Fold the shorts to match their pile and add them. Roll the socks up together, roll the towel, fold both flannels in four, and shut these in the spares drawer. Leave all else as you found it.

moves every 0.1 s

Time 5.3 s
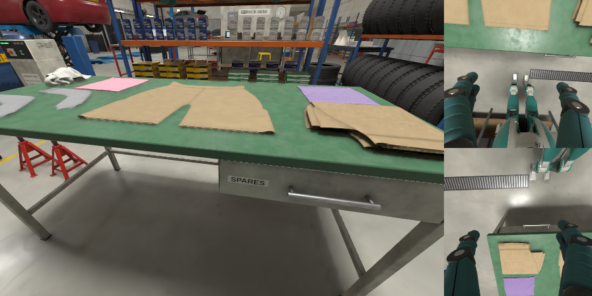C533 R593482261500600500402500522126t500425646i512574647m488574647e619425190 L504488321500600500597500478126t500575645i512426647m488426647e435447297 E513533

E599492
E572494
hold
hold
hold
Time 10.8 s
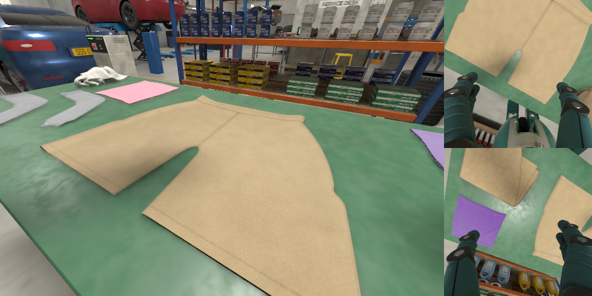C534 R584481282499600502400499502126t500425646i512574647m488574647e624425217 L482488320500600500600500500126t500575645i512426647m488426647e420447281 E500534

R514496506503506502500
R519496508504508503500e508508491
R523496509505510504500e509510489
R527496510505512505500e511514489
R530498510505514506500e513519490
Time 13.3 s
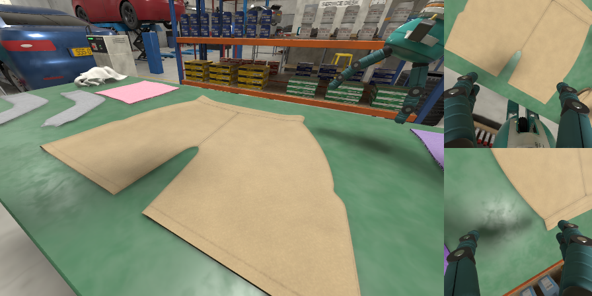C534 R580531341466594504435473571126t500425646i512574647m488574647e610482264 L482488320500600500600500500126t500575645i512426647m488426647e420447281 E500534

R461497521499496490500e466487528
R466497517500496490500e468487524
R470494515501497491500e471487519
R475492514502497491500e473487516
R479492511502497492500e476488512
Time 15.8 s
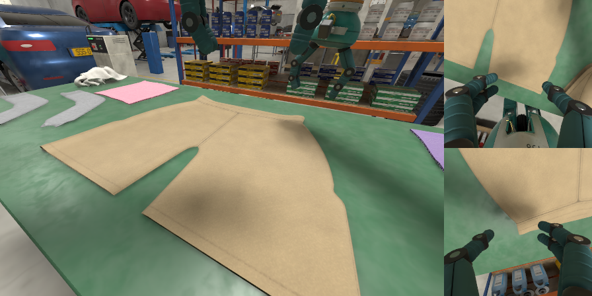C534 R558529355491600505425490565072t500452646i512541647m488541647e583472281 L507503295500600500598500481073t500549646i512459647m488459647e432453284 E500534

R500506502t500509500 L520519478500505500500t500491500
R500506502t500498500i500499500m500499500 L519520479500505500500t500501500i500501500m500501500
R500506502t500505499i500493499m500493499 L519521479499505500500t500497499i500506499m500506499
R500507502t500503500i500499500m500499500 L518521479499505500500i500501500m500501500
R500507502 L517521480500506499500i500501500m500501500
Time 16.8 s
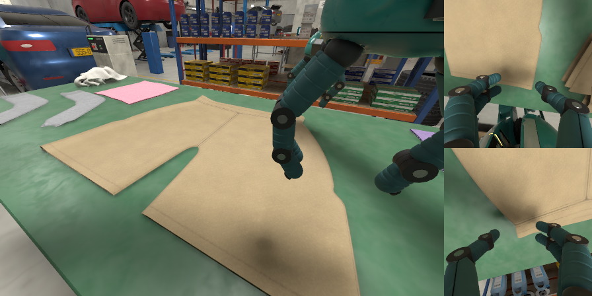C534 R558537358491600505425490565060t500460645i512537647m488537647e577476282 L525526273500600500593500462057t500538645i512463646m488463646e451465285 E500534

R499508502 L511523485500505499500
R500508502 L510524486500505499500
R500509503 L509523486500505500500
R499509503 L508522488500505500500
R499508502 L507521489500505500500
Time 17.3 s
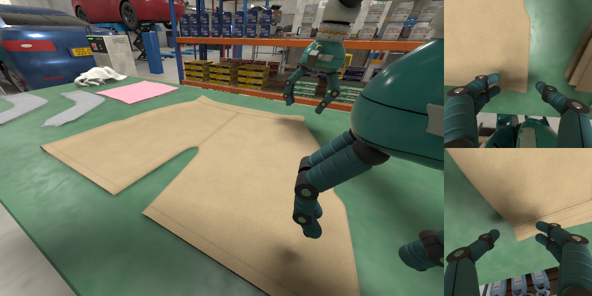C534 R557542359491600505425490565060t500460645i512537647m488537647e573478283 L530539266500600500588500453059t500539645i512462646m488462646e458473283 E500534

R499507502 L505519491500504500500
L503511495
R500501501
hold
hold
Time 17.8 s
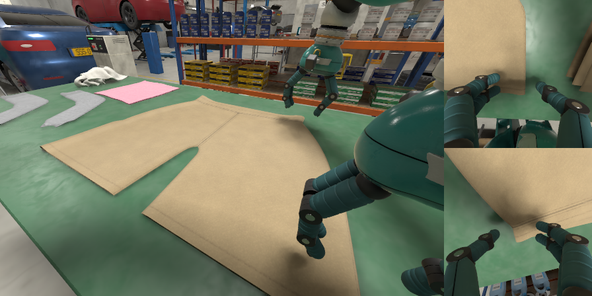C534 R557543360491600505425490565060t500460645i512537647m488537647e570478283 L531543264500600500587500451059t500539645i512462646m488462646e460475282 E500534

R501503499t500504500i500496500m500496500 L501503499t500496500i500504500m500504500
R502505499t500505500i500495500m500495500 L502506499t500495500i500505500m500505500
R502507499t500505500i500495500m500495500 L502508499
R502508499500500501500i500498500m500498500 L502509499t500499500i500501500m500501500
R502509499t500509499i500494499m500494499 L502510499t500494499i500504499m500504499
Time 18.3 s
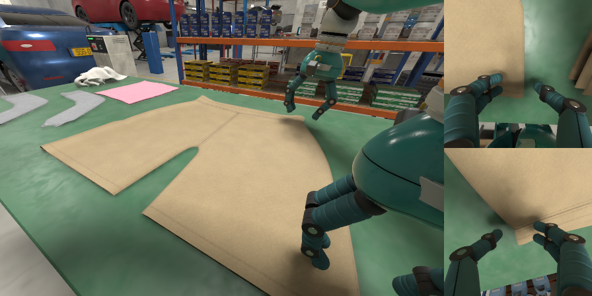C534 R558547359491599505425490565051t500466645i512533647m488533647e571480282 L532547263500600500587500451050t500534645i512466646m488466646e461477282 E500534

R502509499t500503500i500498500m500498500 L502509499t500498500i500503500m500503500
R502509499t500507499i500494499m500494499 L502509499t500495500i500504500m500504500
R502508499t500497500i500502500m500502500 L502509498t500501501i500501501m500501501
R502507499 L502509498
R502506499 L502507499i500499500m500499500
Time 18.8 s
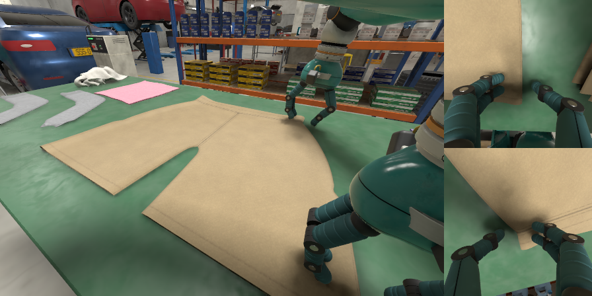C534 R559551359491599505425490565046t500468645i512531646m488531646e571482282 L534552262500600500587500451045t500532646i512469647m488469647e462480281 E500534

R501504499 L501504500
hold
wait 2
R500501500 L500501500
R500503500 L500503500
R500504500 L500504500
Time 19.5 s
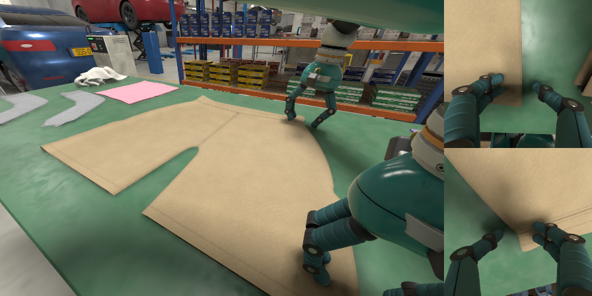C534 R560552358491599505425490565048t500467645i512532646m488532646e571483282 L534553262500600500587500451046t500532646i512469646m488469646e463481281 E500534

R500503500 L500503500
hold
hold
R500502500 L500502500
R500503500 L500503500
R500504500 L500504500
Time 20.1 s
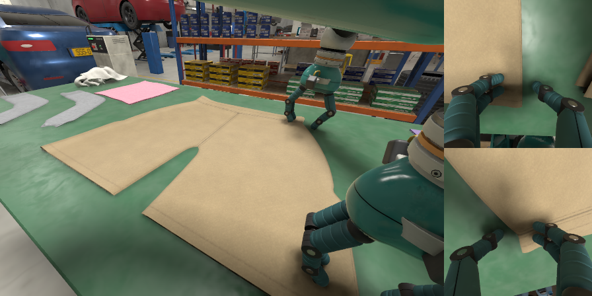C534 R560553358491599505425490565048t500467645i512532646m488532646e570484282 L534554263500600500587500451046t500532646i512469646m488469646e463482281 E500534

R500505500t500499501 Li500500501m500500501
L500504500
R499505501
hold
Rt500498501
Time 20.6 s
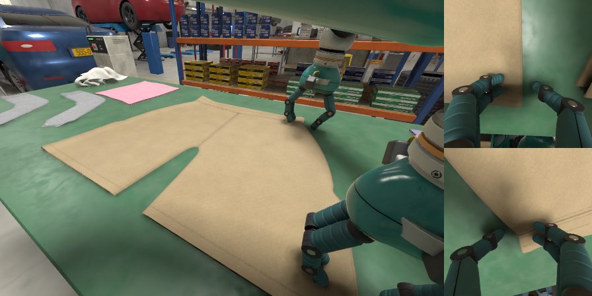C534 R560553359492600505425491565048t500467645i512532646m488532646e569484282 L534554263499600501587501451045t500532646i512469646m488469646e463482281 E500534

Lm500499501
R500505500500500501500 Li500499501
hold
Rt500503501i500497500m500496500 Lt500495500i500504501m500504501
R500504501t500504501i500496501
R499503501m500496500 L500503500t500495500i500505500m500505500
Rt500505500i500496500m500496500 L500503500t500495500i500505500m500505500
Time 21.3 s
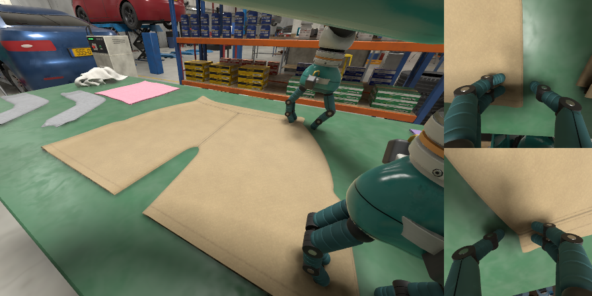C534 R560553358492600504425491565043t500469646i512529647m488529646e568483283 L534554263499600501587501451039t500528646i512471647m488471647e463482281 E500534

R499502501t500506500i500495500m500496501 L500502500t500495500i500505500m500506500
R499501501i500494500m500496501 Lt500495500i500505500
R499501501t500506500i500495500m500496500 L500501500t500495500i500505500m500505500
R499501501t500506500i500495500m500494500 Lt500495500i500505500m500505500
Rt500506500i500495500m500494500 L499502500t500495500i500505500m500505500
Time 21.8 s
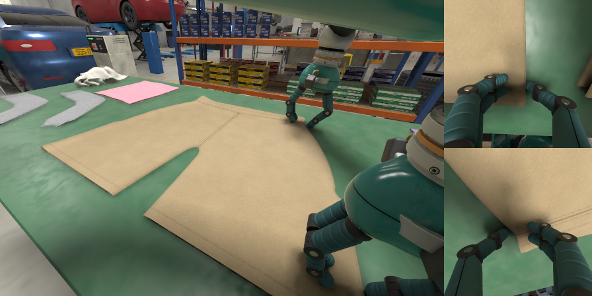C534 R559553359491600505425490565030t500476646i512522647m488524647e568483282 L533554263499600500587501451027t500521646i512476647m488477647e463481281 E500534

R499501501t500506500i500495500m500495500 Lt500495500i500505500m500505500
Rt500506500i500495500m500494500 L499502500t500495500i500505500m500505500
R499501500t500506500i500495500m500494500 L499502500t500495500i500505500m500505500
R499501501t500506500i500495500m500494500 L499502500t500495500i500505500m500505500
R499501501t500506500i500495500m500494500 L499502500t500495500i500505500m500505500
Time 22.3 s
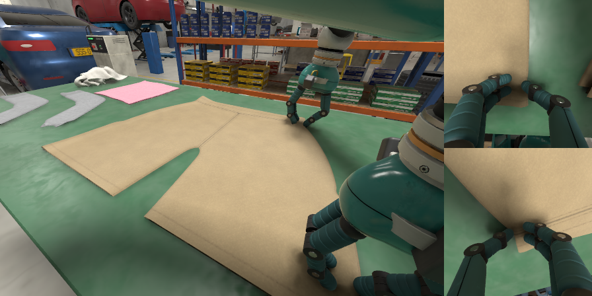C534 R559553359491599505425490565014t500485646i512515647m488516647e565483283 L532554263499600500587501451014t500513646i512482647m488482647e462481281 E500534

R499501501t500506500i500494500m500494500 L498502501t500495500i500505500m500506500
R499501501t500506500i500494500m500494500 Lt500494500i500505500m500506500
Rt500506500i500494500m500493500 L499502500t500494500i500505500m500506500
R499502500t500506499i500494499m500493499 L498502500t500494500i500506500m500506500
R499503500t500506500i500494500m500493499 L498502501t500493499i500506500m500507499
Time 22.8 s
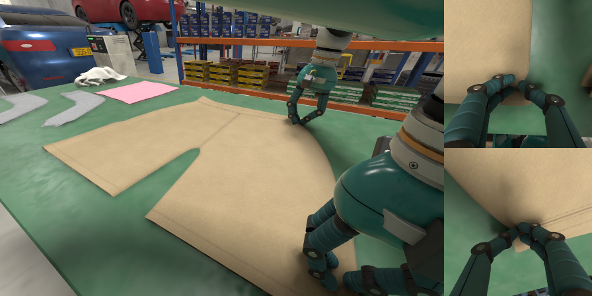C534 R558553360491599505425490565000t500493646i512508647m488509648e561482283 L532554264500600500587500451003t500508647i512488647m488487648e461481281 E500534

Rt500506500i500494500m500492499 Lt500495499i500506500m500507499
Rt500502499m500496499 L499503500t500498499i500506500m500507499
Rt500507497i500495498m500494498 Li500507499m500506499
Rt500516492i500487494m500488495 Lt500499499i500507499m500506499
Rt500524486i500481490m500483491 Li500507499m500507499
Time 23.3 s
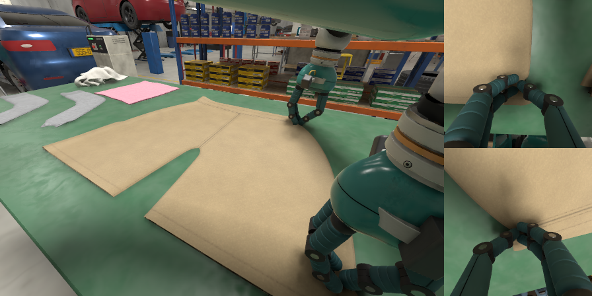C534 R558553360491599505425490565000t500495646i512506648m488503646e561482283 L531554264500600500587500451000t500507647i512494648m488494647e460481281 E500534

Rt500526485i500479489m500482491 Li500502499
Rt500521487m500483491 Lt500489495i500508496m500505497
Lt500481490i500514493m500511494
Lt500475485i500519490m500516490
hold
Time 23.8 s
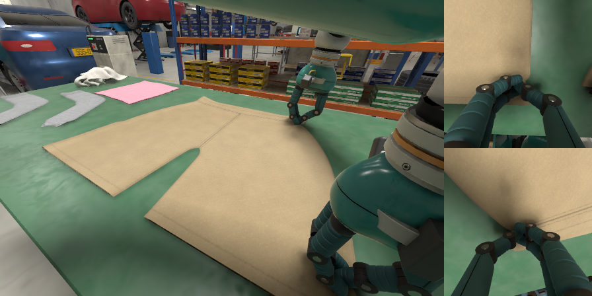C534 R557553360491599505425490565000t500500644i512502646m488502646e561482283 L531554264500600500587500451000t500501644i512500645m488498645e460482281 E500534

Lt500479487i500515492
Lm500515492
Lt500481488
hold
R500500500 L499498501
R500497501 L499495501
R500495501i500484491 L499494501
R499493501e505497501 L499493501
